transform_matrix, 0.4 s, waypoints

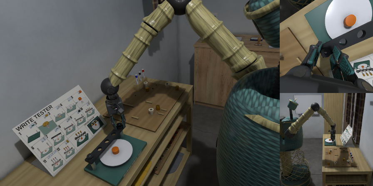R 698 24 124, 1 0 -100, 67 74 0, 36. Base. Camera 105 595 794, 51 -68 -53, -84 -52 -13
matrix: -0.738 0.675 0.008 0.698 0.675 0.738 -0.002 0.024 -0.007 0.004 -1.000 0.124; gripper: 0.036
base: 0.000 0.000 0.000

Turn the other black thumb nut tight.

matrix: -0.992 -0.124 0.006 0.698 -0.124 0.992 0.004 0.023 -0.007 0.003 -1.000 0.124
